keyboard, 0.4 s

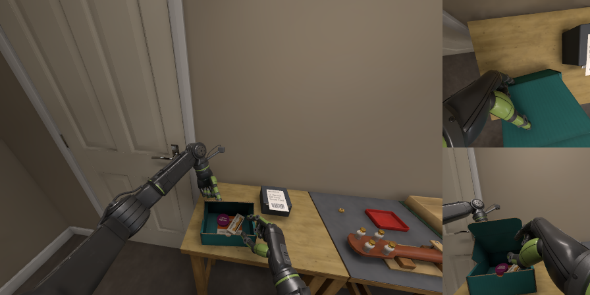R 80 430 281, -59 40 69, 40 -60 69, 19, tips 15 23 124, 15 71 126, 7 43 74, -10 41 66, -22 39 60. L -12 478 429, 42 56 -72, 7 -80 -59, 67, tips 15 9 124, 15 -102 125, 6 -44 74, -10 -41 66, -22 -39 59. Base. Camera 1449, 0 48 88, 100 0 0

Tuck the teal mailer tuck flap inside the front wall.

R> a58 r48 s4 i12 q5 l19 L> x1
